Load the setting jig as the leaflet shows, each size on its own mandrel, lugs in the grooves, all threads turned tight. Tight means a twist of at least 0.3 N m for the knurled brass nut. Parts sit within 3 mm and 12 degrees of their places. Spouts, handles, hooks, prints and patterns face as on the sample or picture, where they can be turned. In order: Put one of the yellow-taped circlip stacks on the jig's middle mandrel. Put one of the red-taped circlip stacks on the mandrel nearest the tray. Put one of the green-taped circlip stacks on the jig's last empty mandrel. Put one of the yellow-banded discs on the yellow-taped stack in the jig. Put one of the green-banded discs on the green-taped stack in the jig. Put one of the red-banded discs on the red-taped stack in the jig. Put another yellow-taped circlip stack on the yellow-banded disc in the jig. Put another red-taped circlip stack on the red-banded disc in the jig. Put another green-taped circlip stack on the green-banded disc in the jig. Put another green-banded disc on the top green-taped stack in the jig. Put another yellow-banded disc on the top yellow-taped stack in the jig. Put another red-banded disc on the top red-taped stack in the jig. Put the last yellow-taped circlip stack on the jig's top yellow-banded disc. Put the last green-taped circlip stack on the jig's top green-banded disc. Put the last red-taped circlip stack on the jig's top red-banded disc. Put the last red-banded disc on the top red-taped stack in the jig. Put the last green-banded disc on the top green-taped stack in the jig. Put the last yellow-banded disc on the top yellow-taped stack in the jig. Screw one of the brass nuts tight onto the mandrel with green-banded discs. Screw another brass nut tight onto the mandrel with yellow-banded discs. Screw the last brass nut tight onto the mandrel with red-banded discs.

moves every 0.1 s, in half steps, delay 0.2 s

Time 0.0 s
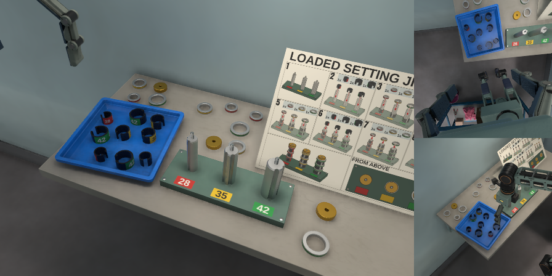C544 R427575373500600499598500479138e423497285

hold
B505500500
B517501500
B532503500
B545504500
B552504501
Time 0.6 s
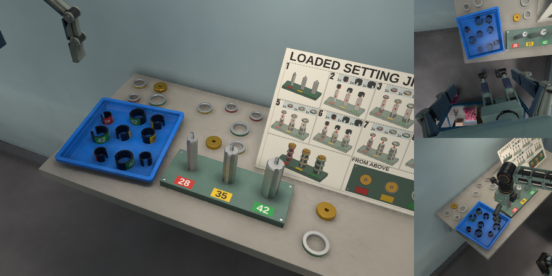C544 R427574377500600500598500479138e423497288

B552503501
B547503500
B536503500
B521502500
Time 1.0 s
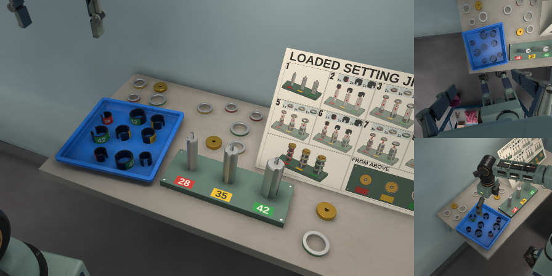C544 R430575399500600499598500479138e426497309

hold
hold
hold
hold
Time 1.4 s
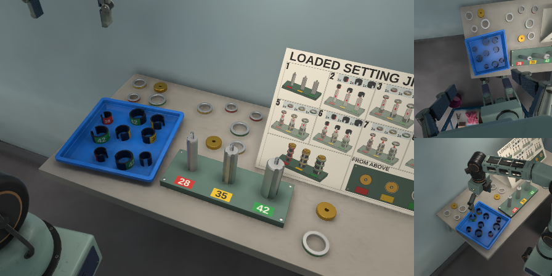C544 R431575407500600499598500479138e428497320

hold
hold
R506508506500506500460
R513520510500512500460
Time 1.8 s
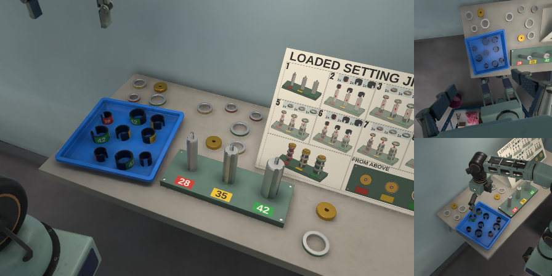C544 R431575406500600499598500479138e427497319

R524538519500522500460
R533554527500530500460
R537570531500534500460
R536580530503534499460
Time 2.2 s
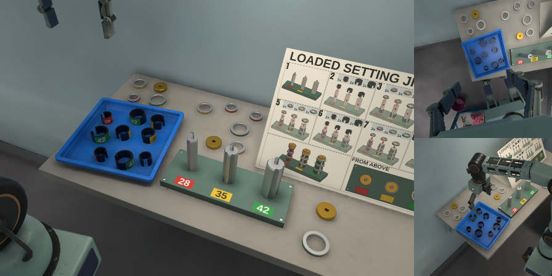C544 R435581410500600499594500467114e429498322

R526586522503526499460
R520590514501518498474
R509590508
R501590503
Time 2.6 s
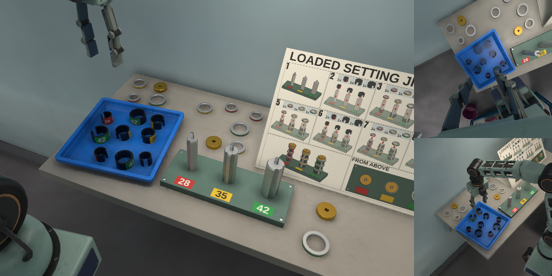C544 R441596415500600499586500448063e433500331

R500590500
R500592500
R500592500
R500590500
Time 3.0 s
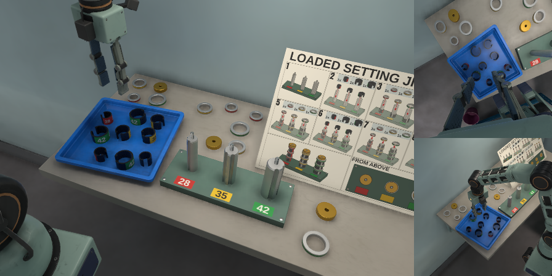C544 R442619416500600499584499445052e436503339

R502582501
R500572500
R500550500
R500530500
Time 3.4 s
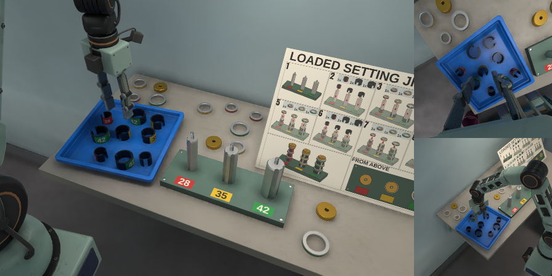C544 R442636416500600499584499445052e439508349

R500518500
R500512500
hold
hold
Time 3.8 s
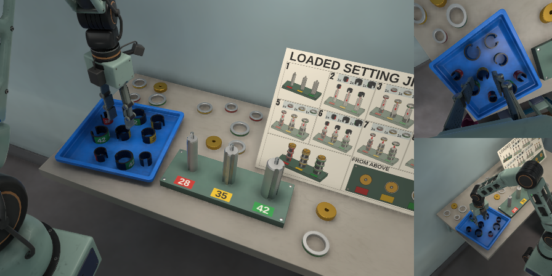C544 R442644416500600500584500446052e440511354

hold
hold
R499512497
R499526497
R498536499
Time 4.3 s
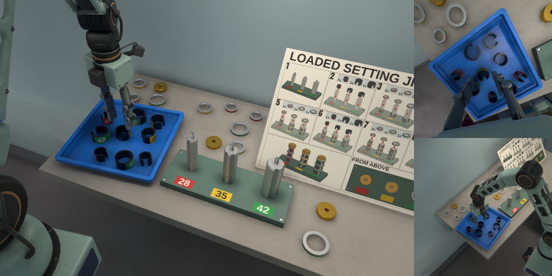C544 R442645416500600500584500446051e440511354

R498538499
R500532500
R502518501
R500506500
